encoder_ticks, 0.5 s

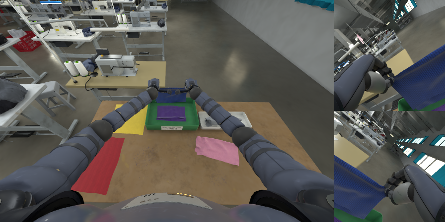R joints 46 18 -49 65 -7 -38 56, 769 -147 238, 50 0 -87, 87 1 50, 0, tips 15 45 122, 21 58 125, 4 57 124, -12 54 122, -27 56 110. L joints 51 10 -59 59 -12 -43 67, 770 70 238, 50 0 -87, -87 0 -50, 0, tips 16 -44 122, 20 -57 125, 4 -54 124, -12 -52 122, -28 -54 110. Torso joints 881. Base. Head 0 52. Camera 126 0 785, 61 0 -79, 0 -100 0
2574,2252,1491,2785,1973,1617,2688,0,15,45,122,21,58,125,4,57,124,-12,54,122,-27,56,110,2634,2165,1380,2719,1915,1557,2815,0,16,-44,122,20,-57,125,4,-54,124,-12,-52,122,-28,-54,110,881,0,0,2048,2047,2640

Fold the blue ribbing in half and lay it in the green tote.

2604,2190,1502,2622,1911,1721,2721,0,17,57,117,20,48,122,4,56,123,-12,55,122,-27,56,110,2662,2098,1384,2536,1842,1670,2881,0,17,-57,116,20,-46,121,4,-52,123,-12,-52,122,-28,-54,110,881,0,0,2048,2046,2640
